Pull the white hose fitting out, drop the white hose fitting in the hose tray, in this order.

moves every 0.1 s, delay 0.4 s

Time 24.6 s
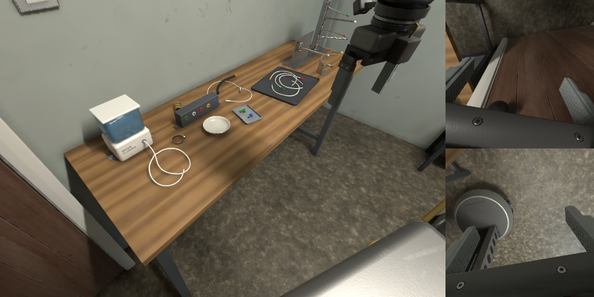C546 R569561344500600500592500539110e610482295 L372559282500600500408500461110e381479218 E476546

hold
B500500498
B499500491
B497500482
B496500473
R502500499 L502499500 B495500465
B494500457
B493500450
R501500499 L500500501 B492500443
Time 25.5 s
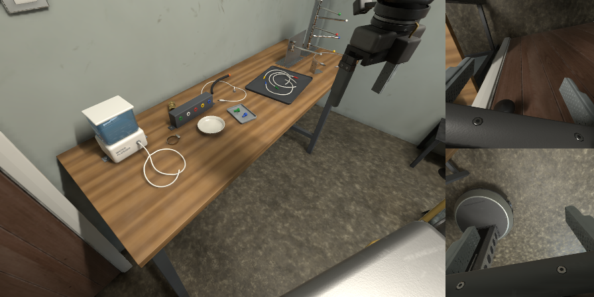C546 R569561344500600500592500539110e609482296 L372559282500600500408500461110e381479216 E476546

B492501436
B491501431
R501500500 B490501428
B489501426
B489501422
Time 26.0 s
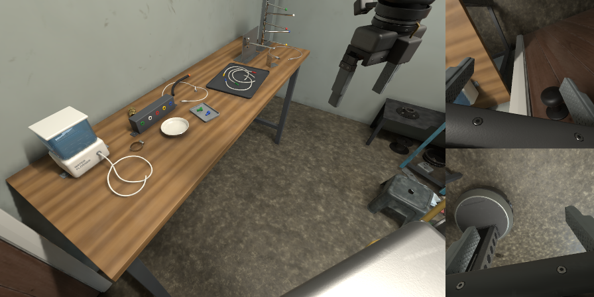C546 R569561344500600500592500539110e610482295 L372559282500600500408500461110e381479218 E476546

B489501420
L501500500 B489501420
B489501419
B489501421
B489501424
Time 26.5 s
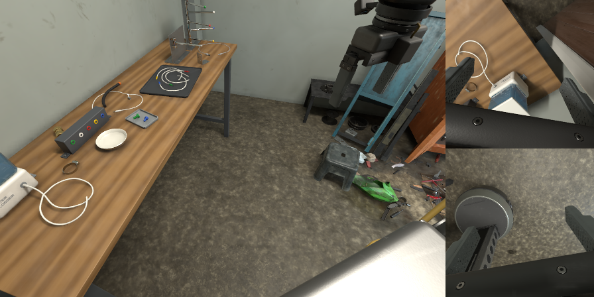C546 R569561344500600500592500539110e608482298 L372559282500600500408500461110e381479215 E476546

B490501427
B491501431
L499500500 B491501436
B492501442
B493501449
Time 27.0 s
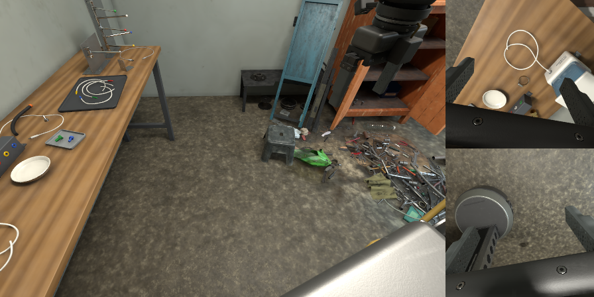C546 R569561344500600500592500539110e608482298 L372559282500600500408500461110e381479215 E476546

L499500499 B494501455
R499500500 L499500499 B495500463
B496500471
R498500501 B497500480
L499500499 B499500488
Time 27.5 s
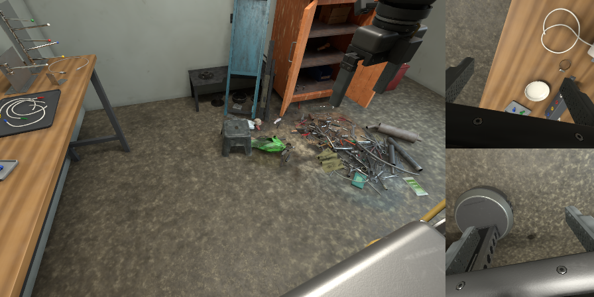C546 R569561344500600500592500539110e609482297 L372559282500600500408500461110e381479216 E476546

hold
hold
hold
hold
hold
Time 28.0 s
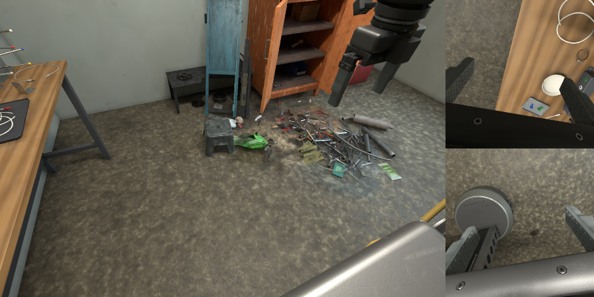C546 R569561344500600500592500539110e610482295 L372559282500600500408500461110e381479218 E476546

E512499
E537498
E570497
E601496
E626495
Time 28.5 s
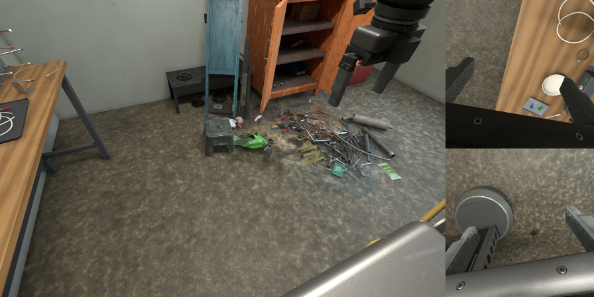C546 R570561343500600500592500538110e610482294 L373559283500600500408500462110e381479219 E477546

E640494
E641494
E630495
E607496
E574497
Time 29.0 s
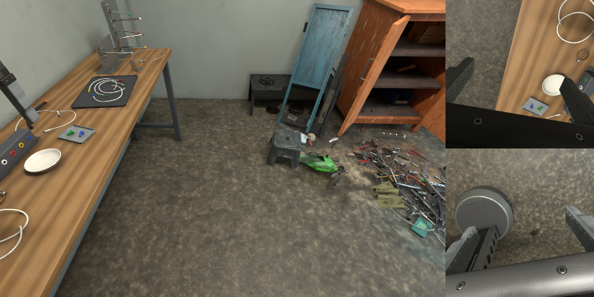C545 R613561300500600500600500493110e628483238 L410559334500600500400500507110e388479273 E503545

hold
hold
hold
hold
hold
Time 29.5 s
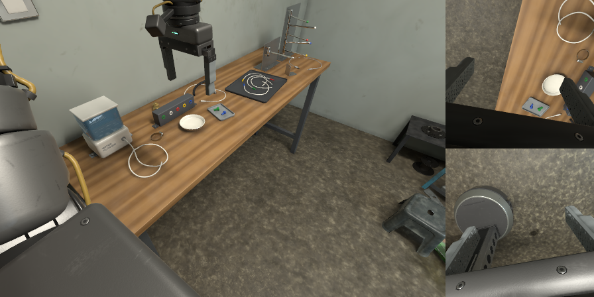C543 R633562221500600500577500436110e609483162 L488560367500600500423500564110e435480330 E539543

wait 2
L493506503502506500496e491505504
L484512506505514501488e481512509
L472521510509524503500e472520513
L463527514512531506490e468520510
L458531516512535510500
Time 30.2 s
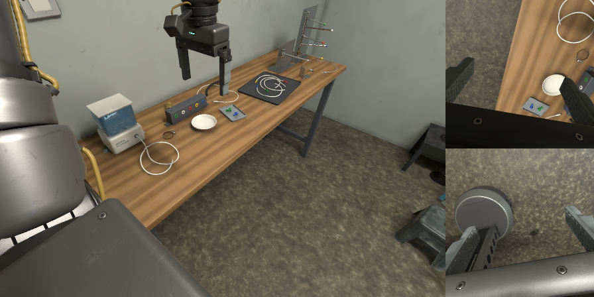C543 R633562218500600500576500435110e607483160 L490560367500600500425500566110e437480331 E540543

L456532516511537513491
L456533516510537517500
L455533516508536520491
L455533516505533523500
L456535515503530525490
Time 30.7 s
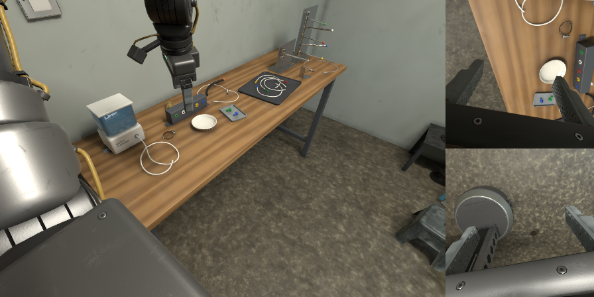C543 R633562218500600500576500435110e608483160 L473573374494598519468480593081e424488335 E540543

L459538515501527525500e512513518
L462541515500523525492e519517524
L467543515499517524500
L470546515499513522493
L476546514500509519500
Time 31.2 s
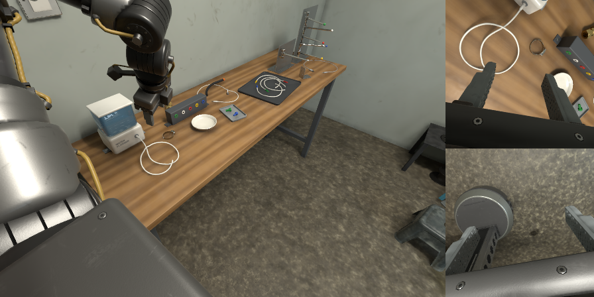C543 R633562218500600500576500435110e608483160 L450591382476589538537472589060e418496340 E540543

L481543512501506516497
L487534509501503512500
L492523506501502508500
L496511503
hold
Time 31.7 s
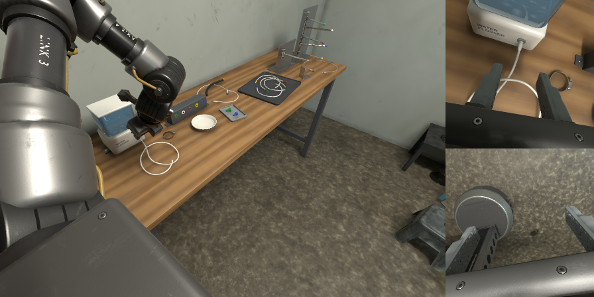C543 R633562218500600500576500435110e608483159 L435615390454576546566494575041e431509355 E540543

hold
hold
L496503504500500500495
L492507508500499500487
L489509511
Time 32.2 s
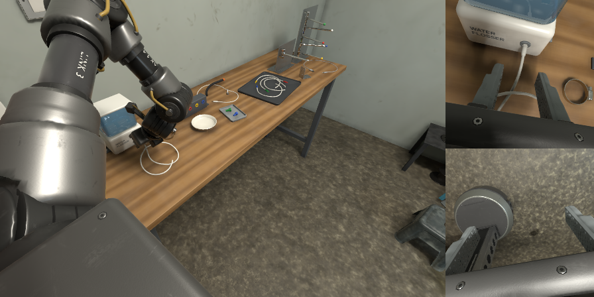C543 R633562218500600500576500435110e607483160 L431623392448571548568500573041e442519362 E540543

L487510512500500501496
L488509511
L491507509
L495503505
hold
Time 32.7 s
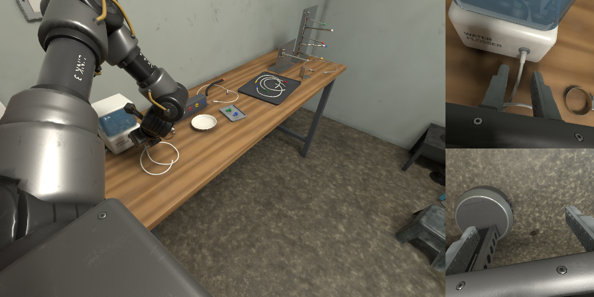C543 R633562218500600500576500435110e608483160 L427627397448571547567500574024e438522363 E540543

hold
L501500500500500500476
hold
L500500500
hold
hold
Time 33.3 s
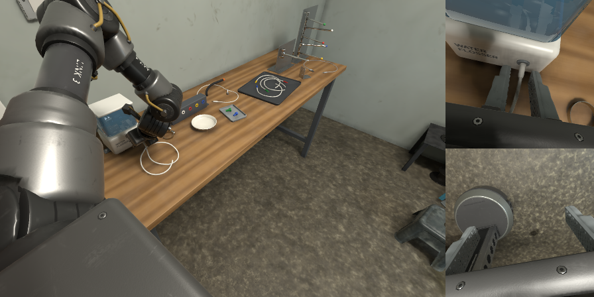C543 R633562218500600500576500435110e607483160 L425628399447571548568501574024e436524363 E540543

hold
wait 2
L502500497
L505500495
L508500493
L510500491500500499500
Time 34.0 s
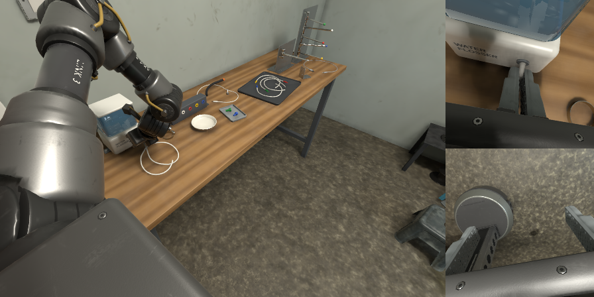C543 R633562218500600500576500435110e607483160 L425629399447571547568501574004e436524363 E540543

L510499491
L509496492500501500500
L508484493500503500500
L507470495500506499500
L505457497500509498500
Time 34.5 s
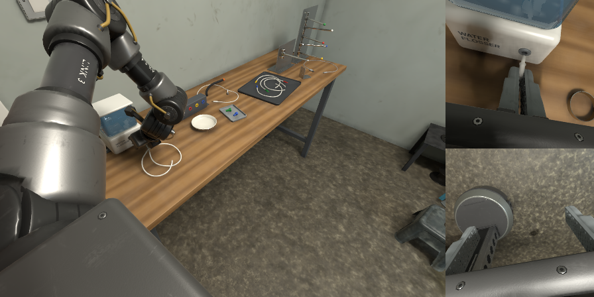C543 R633562218500600500576500435110e607483160 L428628396448570548568500574004e439524364 E540543

L504450498500511498500
L504447498500512498500
L504447498500512499500e466462462
L505447499500512499500e471461457
L505446499500512499500e469467455
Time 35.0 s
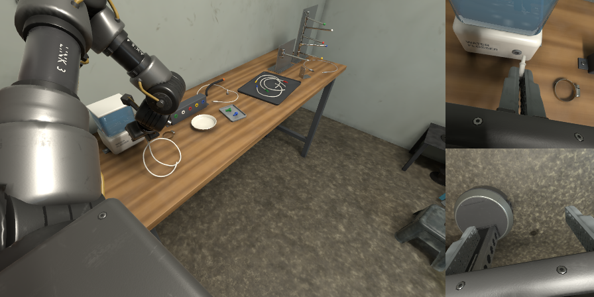C543 R633562218500600500576500435110e607483160 L432611394456572554577498564004e430510356 E540543

L505446498500511498500
L505447498500511498500
L504451498500511498500
L504454499500510498500
L503465499500508499500
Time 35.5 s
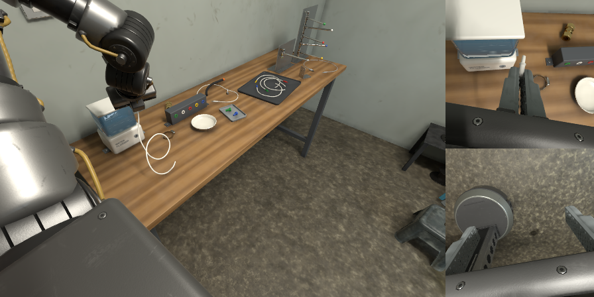C543 R633562218500600500576500435110e607483160 L434586393470573562588496548004e416495338 E540543

L503477499500505500500
L502489501
L501497501
hold
hold
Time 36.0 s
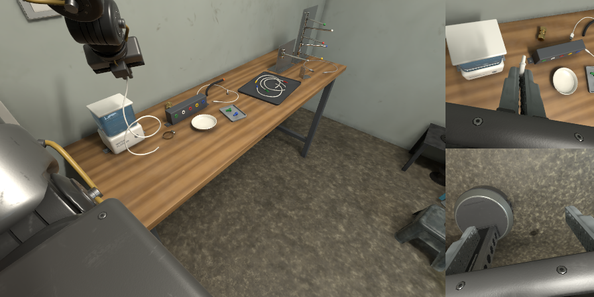C543 R633562218500600500576500435110e607483160 L436563392483573566595494532004e400489319 E540543

hold
hold
hold
hold
hold
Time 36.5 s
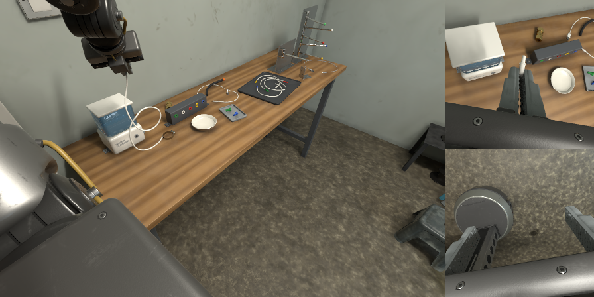C543 R633562218500600500576500435110e607483160 L437561392483573566595494531004e400489317 E540543

hold
hold
hold
hold
hold
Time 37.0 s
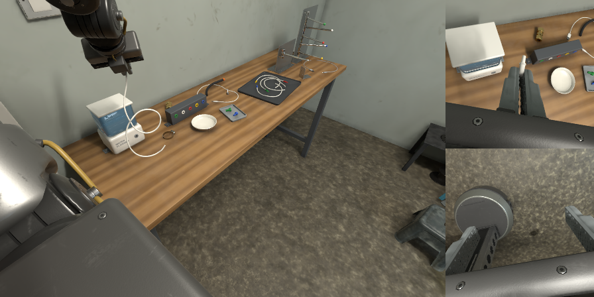C543 R633562218500600500576500435110e607483160 L437561392483573566595494531004e400489317 E540543

hold
hold
hold
hold
hold
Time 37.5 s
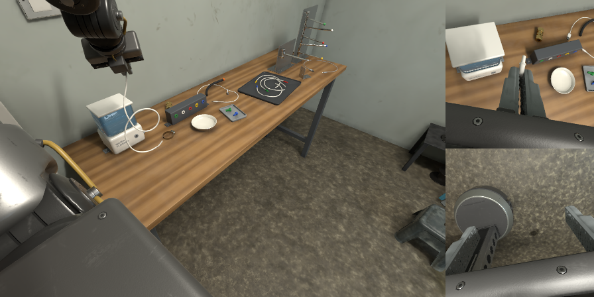C543 R633562218500600500576500435110e607483160 L437561392483573566595494531004e400489317 E540543

hold
hold
hold
hold
hold
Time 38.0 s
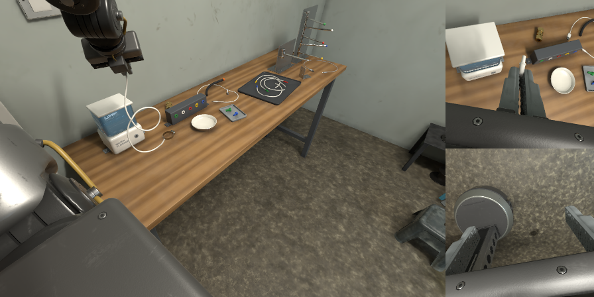C543 R633562218500600500576500435110e607483160 L437561392483573566595494531004e400489317 E540543

hold
hold
hold
hold
hold
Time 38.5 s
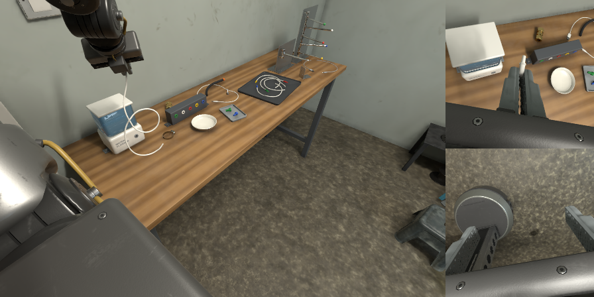C543 R633562218500600500576500435110e607483160 L437561392483573566595494531004e400489317 E540543

hold
hold
hold
hold
hold
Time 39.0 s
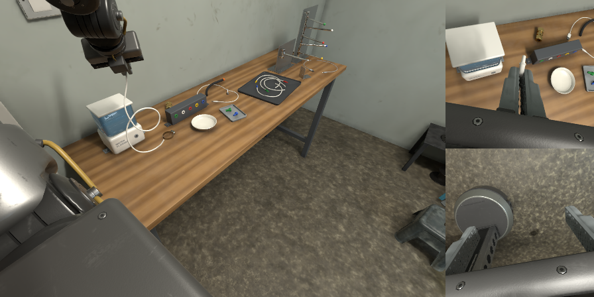C543 R633562218500600500576500435110e607483160 L437561392483573566595494531004e400489317 E540543

hold
hold
hold
hold
hold
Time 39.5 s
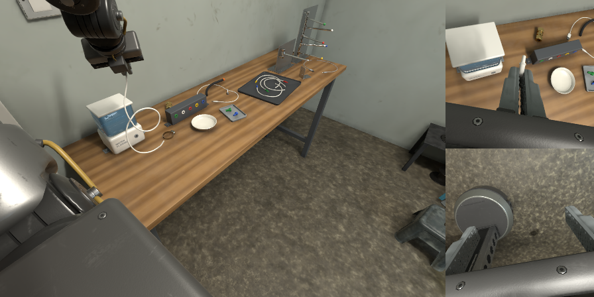C543 R633562218500600500576500435110e607483160 L437561392483573566595494531004e400489317 E540543

hold
hold
hold
hold
hold
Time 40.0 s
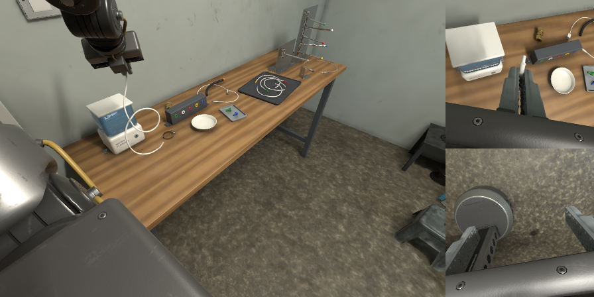C543 R633562218500600500576500435110e607483160 L437561392483573566595494531004e400489317 E540543

hold
B502500500
B507500500
B513500500
B521500500
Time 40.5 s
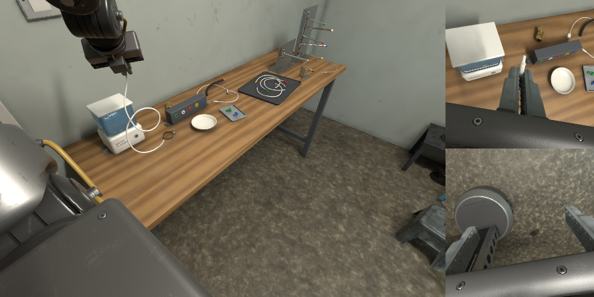C543 R633562218500600500576500435110e607483160 L437561392483573566595494531004e400489317 E540543

B528500500
B533500500
B539500500
B545500500
B550500501
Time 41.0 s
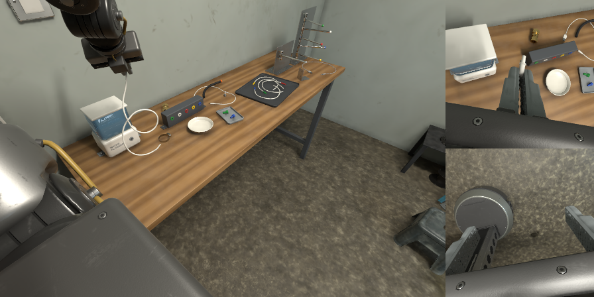C543 R633562218500600500576500435110e608483160 L437561392483573566595494531004e400489317 E540543

B556500501
B560500500
B563500500
B565500501
B569500501
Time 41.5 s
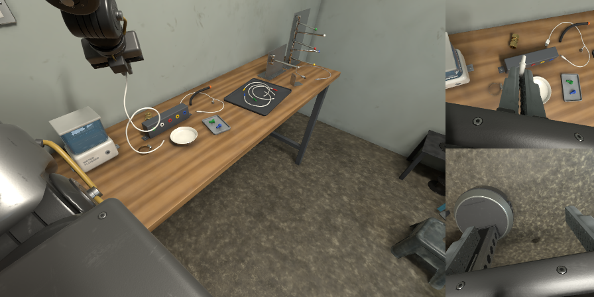C543 R633562218500600500576500435110e606483158 L437561392483573566595494531004e398489315 E540543

B569500500
B572500500
B572500500
B571500500
B571500501
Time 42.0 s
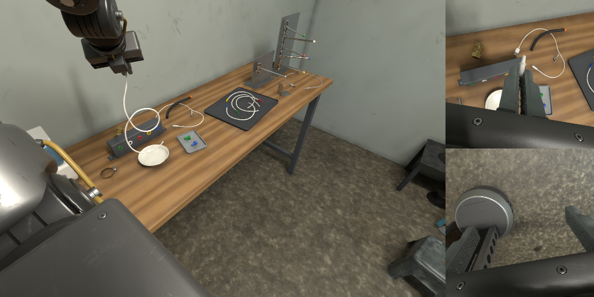C543 R633562218500600500576500435110e607483160 L437561392483573566595494531004e400489317 E540543

B569500501
B565500500
B563500500
B560500500
B556500501
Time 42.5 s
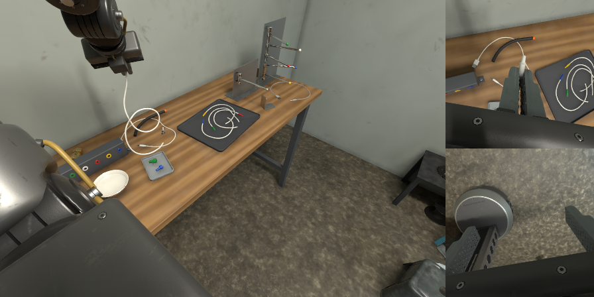C543 R633562218500600500576500435110e607483160 L437561392483573566595494531004e400489317 E540543

B551500501
B546500500
B540500500
B535500500
B528500500
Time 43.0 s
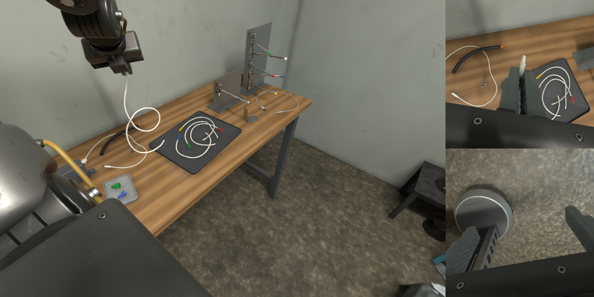C543 R633562218500600500576500435110e607483159 L436561392483573566595494531004e400488316 E540543

B522500500
B515500500
B508500500
hold
hold
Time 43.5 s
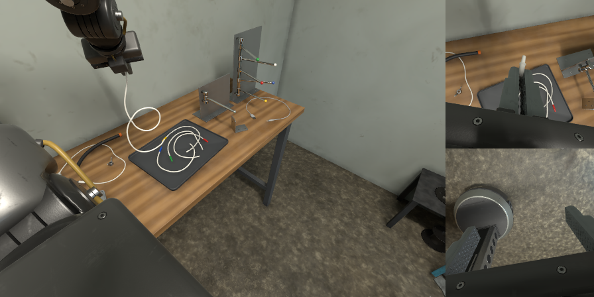C543 R633562218500600500576500435110e606483158 L436561392483573566595494531004e399488315 E540543

hold
hold
L500500501500501500500
hold
hold
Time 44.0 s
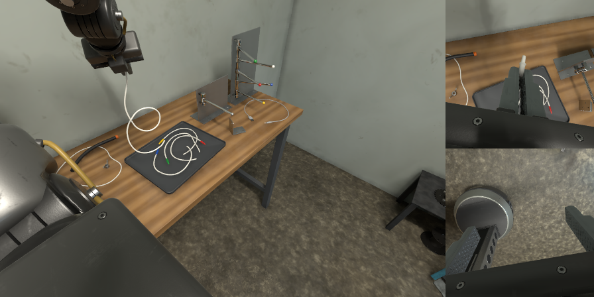C543 R633562218500600500576500435110e608483160 L437561392483573566595494531004e400489317 E540543

hold
hold
hold
hold
hold
